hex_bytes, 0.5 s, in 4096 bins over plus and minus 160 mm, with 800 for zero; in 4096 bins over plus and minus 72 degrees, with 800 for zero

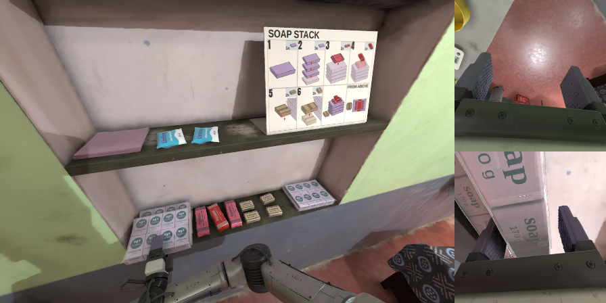R -257 617 293, -25 0 97, 0 -100 0, 70. L -506 306 -110, 0 100 0, 74 0 67, 94. Head -42 33. Camera 715, 0 54 84, 100 0 0

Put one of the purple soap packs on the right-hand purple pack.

7FF80A87C7FC7FD802AE4800800800800800800000800800
